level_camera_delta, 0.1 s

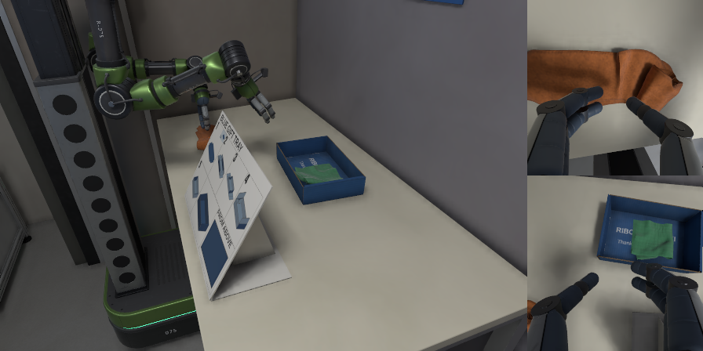R -13 423 1045, 47 87 15, 45 -9 -89, 42, tips 0 -30 145, 12 29 147, -12 29 146. L -256 565 1296, 5 98 -19, 29 -19 -94, 30, tips 0 24 145, 12 -24 146, -12 -24 146. Base. Camera 625, -2 53 85, 100 4 0

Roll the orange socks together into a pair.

R500500500500500500501t500500500i500500500m500501500 L493501523509497503494t500499500i500501500m500501500 B500500500
